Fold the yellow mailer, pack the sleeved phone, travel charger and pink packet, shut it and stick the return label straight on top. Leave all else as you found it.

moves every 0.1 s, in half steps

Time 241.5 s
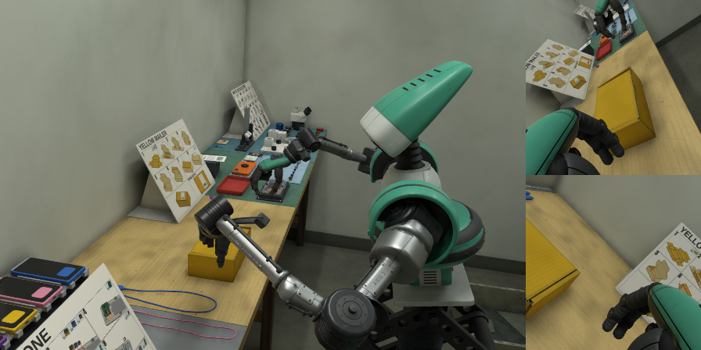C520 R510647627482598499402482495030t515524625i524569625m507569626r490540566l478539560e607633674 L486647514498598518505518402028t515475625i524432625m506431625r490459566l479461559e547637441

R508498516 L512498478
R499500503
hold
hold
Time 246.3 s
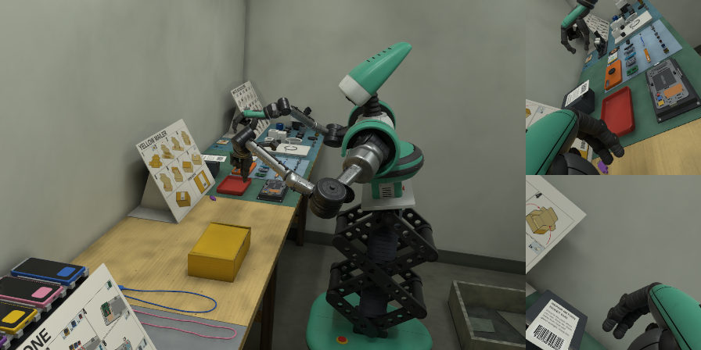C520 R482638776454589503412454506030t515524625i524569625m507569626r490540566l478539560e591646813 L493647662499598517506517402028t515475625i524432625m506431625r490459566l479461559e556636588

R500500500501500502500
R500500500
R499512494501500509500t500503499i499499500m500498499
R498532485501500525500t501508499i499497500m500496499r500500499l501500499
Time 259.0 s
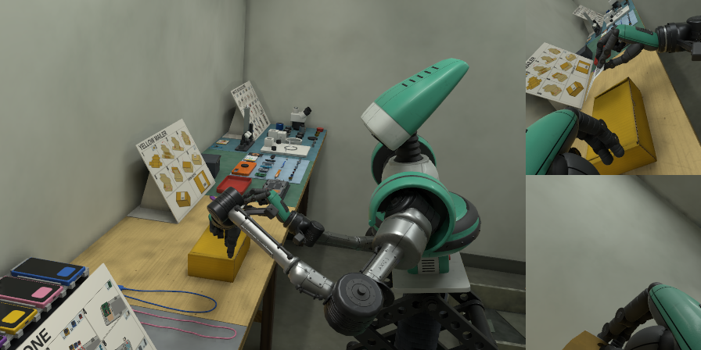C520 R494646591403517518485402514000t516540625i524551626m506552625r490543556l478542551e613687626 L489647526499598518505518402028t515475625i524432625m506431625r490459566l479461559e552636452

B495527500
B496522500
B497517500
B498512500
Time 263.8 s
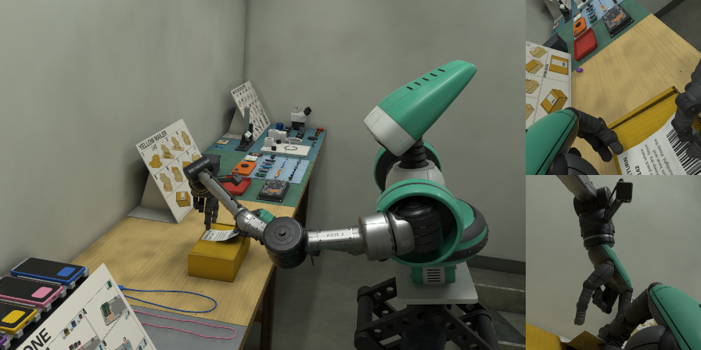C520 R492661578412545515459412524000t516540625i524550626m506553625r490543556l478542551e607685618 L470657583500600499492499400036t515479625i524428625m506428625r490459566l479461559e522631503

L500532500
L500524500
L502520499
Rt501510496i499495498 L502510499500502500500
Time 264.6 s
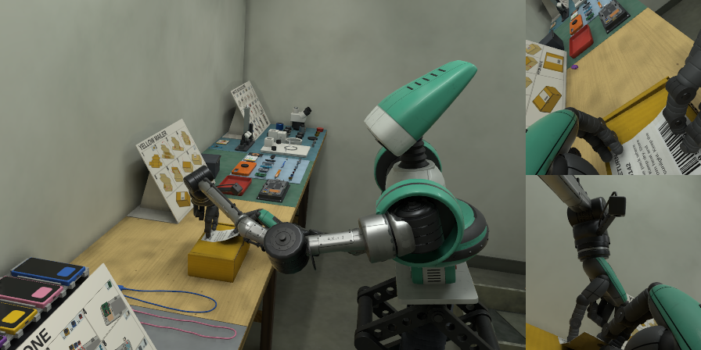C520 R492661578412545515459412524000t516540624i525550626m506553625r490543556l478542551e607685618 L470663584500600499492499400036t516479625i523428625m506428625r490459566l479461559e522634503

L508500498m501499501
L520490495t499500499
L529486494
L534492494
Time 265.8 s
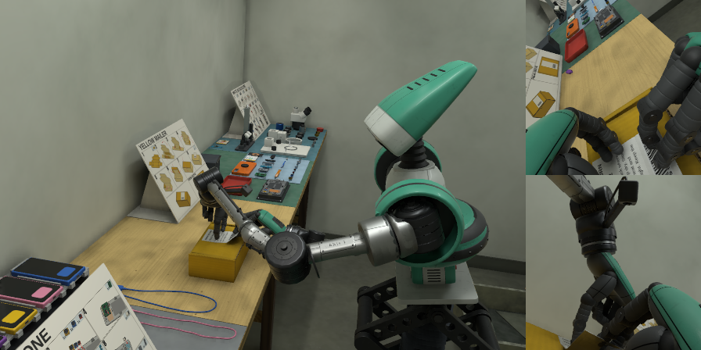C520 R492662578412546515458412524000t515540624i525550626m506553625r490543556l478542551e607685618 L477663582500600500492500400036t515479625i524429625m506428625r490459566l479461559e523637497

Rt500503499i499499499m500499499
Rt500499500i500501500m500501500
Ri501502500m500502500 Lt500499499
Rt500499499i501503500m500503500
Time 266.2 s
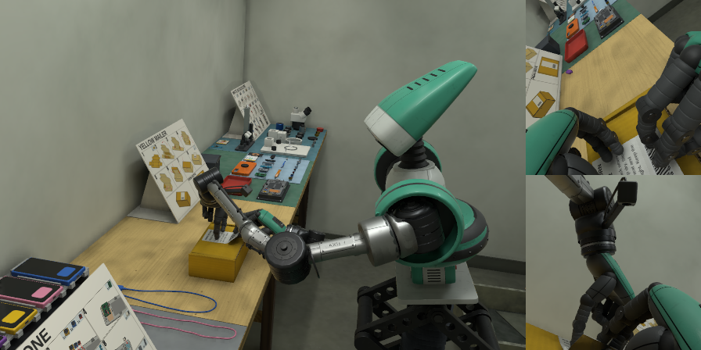C520 R492661578412545515459412524001t515536625i524551625m506554625r490543556l478542551e607686618 L477663582500600500491500400035t515478624i524429625m506428625r490459566l479461559e523637497

Rt500499499i500503500m500503500 Li500497500m501499500
Rt500496499i500507500m500505500r500499501l500499501 Lt500501500
Rt500494499i500510500m500507500r500498504l500500503
Rt501494499i500508500r500499504l500499504 Li500497501
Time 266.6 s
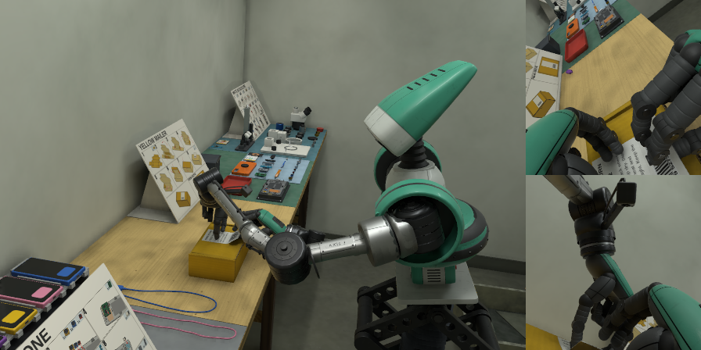C520 R492661578412545515459412524015t514530624i525559625m506561625r490541558l478541553e607686618 L477663582500600500492500400036t515479624i524428625m507428625r490459566l479461559e523637497

Ri499505500m500503500r500499507l501497504
Rl501498505
Rr500499505
Rt501502500r500500502 Li500497500m500499501
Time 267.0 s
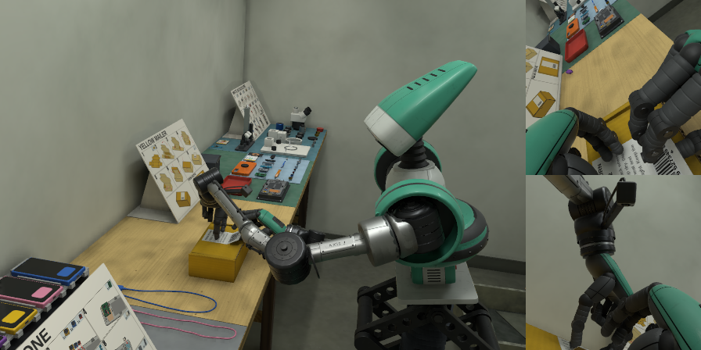C520 R492661578412545515459412524021t514527624i523562625m506562625r490540565l479539558e607686619 L477663582500600500492500400036t515479624i524428626m507428625r490459566l479461559e523637497

Rr500500502l500500502
Rt502503500
hold
R504498500t501503500
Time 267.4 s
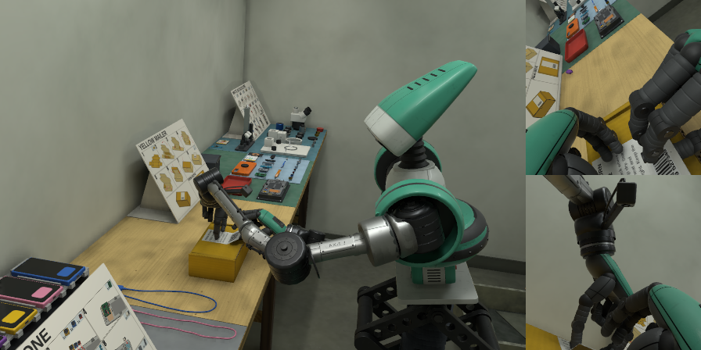C520 R492661578412545515459412524019t515529624i523562625m506562625r490540566l478539560e607686619 L477663582500600500492500400036t515479624i524427625m507428625r490459566l479461559e523637497

R512496497
R522494498
R530490503t501503500 Lm499498502
R537482510
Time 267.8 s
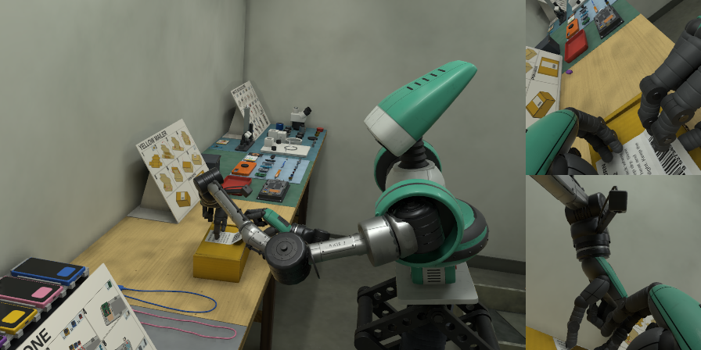C520 R496660578412545515459412524017t516530624i523562625m506562625r490540566l478539560e610686619 L477663582500600500491500400036t515479624i524426625m506429625r490459566l479461559e523637497

R540478523t500502500 Li500499501
R532480525 Li500500501m500497502
R517490516 Li500501500
Lm500496502
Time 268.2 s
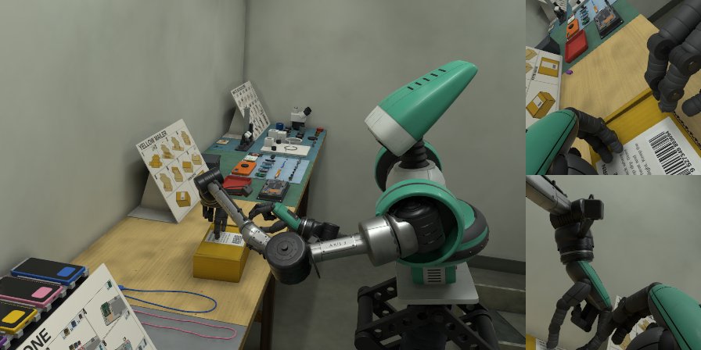C520 R502657582412545515459412524016t515531624i523562625m506562625r490540566l478539560e615685623 L477663582500600500491500400036t515479624i524426626m506429625r490459566l479461559e523637497

R497500499
Li500501500m500495502
hold
hold
R498502501 Lm500494502
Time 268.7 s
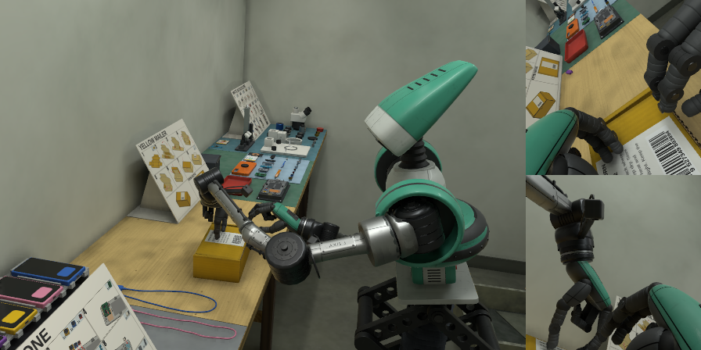C520 R502657582412545515459412524016t515531624i523562625m506562625r490540566l478539560e615685623 L477663582500600500491500400036t515479624i524427626m506429625r490459566l479461559e523637497

R497502502
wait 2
Lm500494501
Lm500493501
R501500502t500497500i500503500m500503500 L499508498i500501499
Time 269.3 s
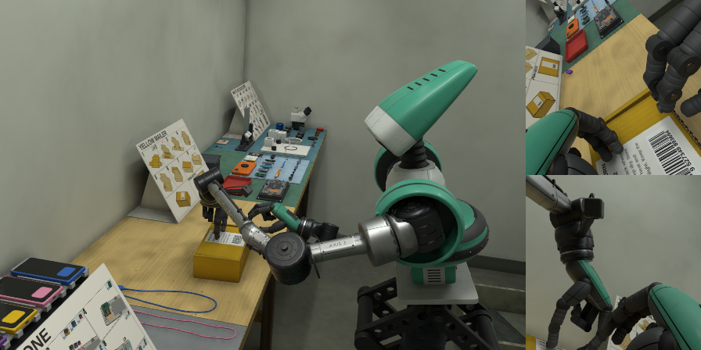C520 R502657582412545515459412524016t515531624i523562625m506562625r490540566l478539560e615685623 L477663582500600500492500400036t515479624i524427626m506428625r490459566l479461559e523637497

R508496509t500491500i500508500m500509500 L503500498497498499500m500494502
R519492519t500487500i500513500m500514500 L511492498
R526490524m500511500 L525490494500496500500
R529490524 L537492491500492500500i500499501m500501500
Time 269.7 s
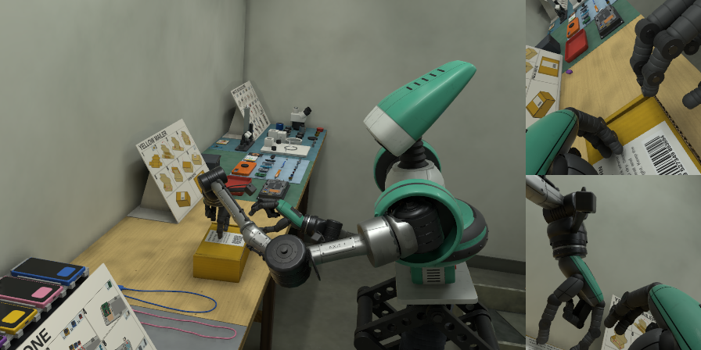C520 R505655586412545515459412524041t515519625i524575625m507576625r490540566l478539560e618684626 L481662581500600499494499400039t515479624i524428625m506422627r490459566l479461559e523638495

R528490523 L540498489500492500500m500505499
R526490524t500499500 L533504492500494500500
R526490527 L517514494
R524490523 L508518498
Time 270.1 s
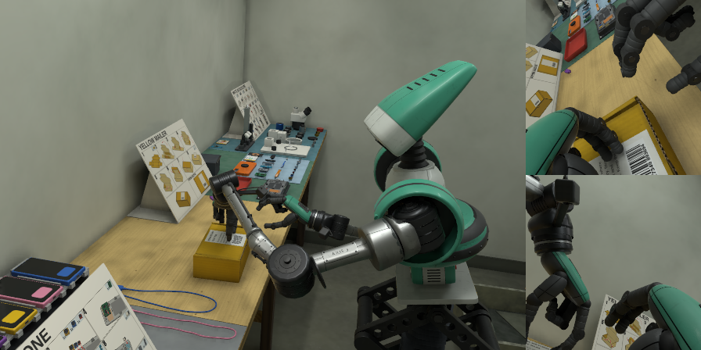C520 R511653591412545515459412523043t515518624i524576625m507576625r490540566l478539560e624682631 L486663580499600499498499400037t515479624i524427626m506427626r490459566l479461559e525641489

R517494516 L502514499499500498500m500501499
hold
hold
hold
L512496497
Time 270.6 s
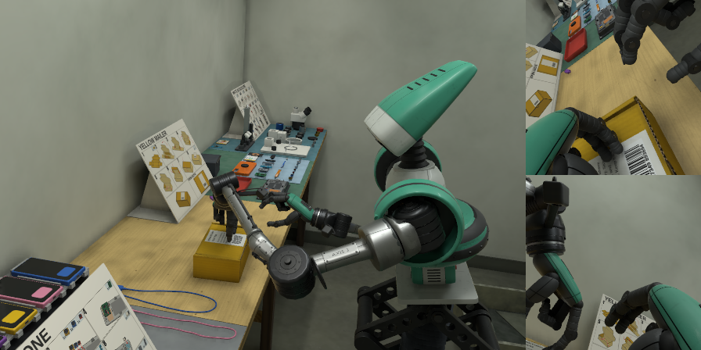C520 R512653592412545515459412523043t515518624i524576625m507576625r490540566l478539560e626681633 L486663580500600500498500400036t515479624i523427626m506428625r490459566l479461559e525641489

L525488494500500500500i500501500m501500501
L535488495503500501500
L536498494504500500500
L526512496
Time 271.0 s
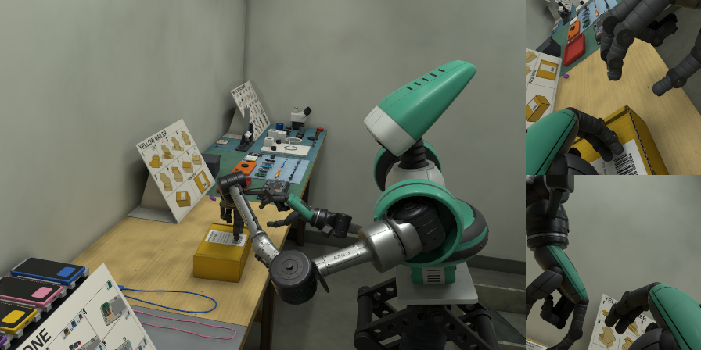C520 R512653592412545515459412523043t515518624i524576625m507576625r490540566l478539560e626681633 L492662579500600501498501400036t515479624i523428626m507428626r490459566l479461559e526643485

L511520498m499500500
L503516501
hold
Lm500499500
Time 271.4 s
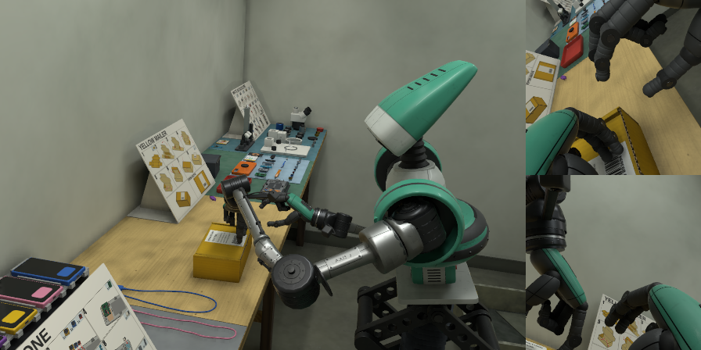C520 R512653592412545515459412523043t515518624i524576625m507576625r490540566l478539560e626681633 L494664579499600502498502400036t514479624i523428626m506428625r490459566l479461559e527644484

Lt501499501
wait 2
Lt501500500
L498510501497500499500
L498510501493500500500
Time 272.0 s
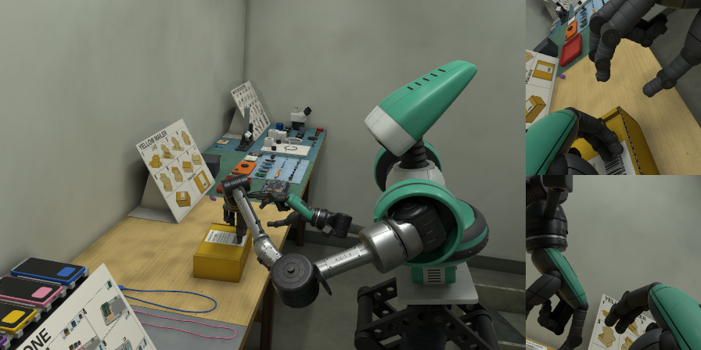C520 R512653592412545515459412523043t515518624i524576625m507576625r490540566l478539560e626681633 L494664579500600501498501400036t514479624i523428626m506428625r490459566l479461559e527644485

L498510501490500499500i500499500
hold
Lm500499501
hold
hold
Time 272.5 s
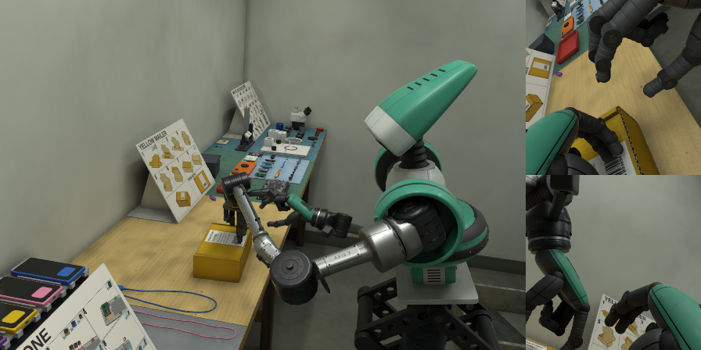C520 R512653592412545515459412523043t515518624i524576625m507576625r490540566l478539560e626681633 L494664579500600498498498400035t515479624i523429625m506428625r490459566l479461559e526643486

L498484497502500499500t500506500i501492500m500492501
L497460495506500499500t500511500i501484500m500485501
L489442481509498499500t500511500i500486500m500486500
L480446463510498501500i500494500m500494500
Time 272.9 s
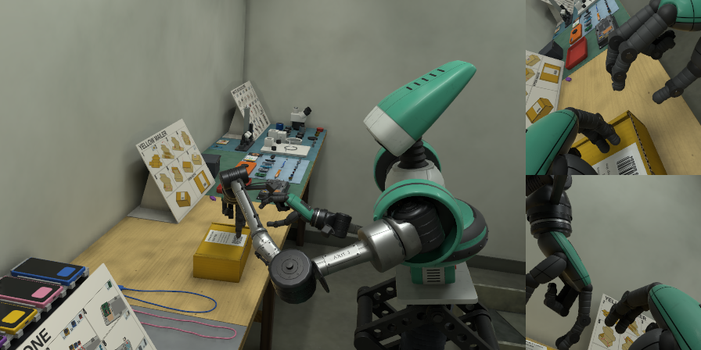C520 R512653592412545515459412524043t515518624i524576625m507576625r490540566l478539560e626681633 L492656577500600502498502400060t515489624i524414625m506414625r490459566l479461559e526641485

L470456439512496500500
L459466422512494500500i500502500m500502500
L454470413512494500500e514490442
L452470414512494500500
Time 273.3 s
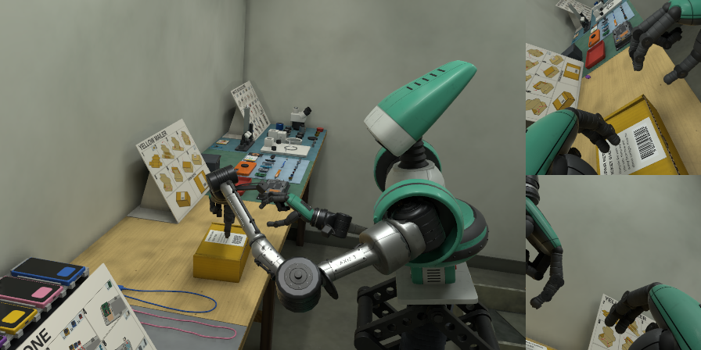C520 R512653592412545515459412523043t515518624i524576625m507576625r490540566l478539560e626681633 L484649561499599511502511401060t515491624i524416625m506415625r490459566l479461559e528640475

L452468414513494499500
L457472418512496500500
L472482447507498500500
L489492478
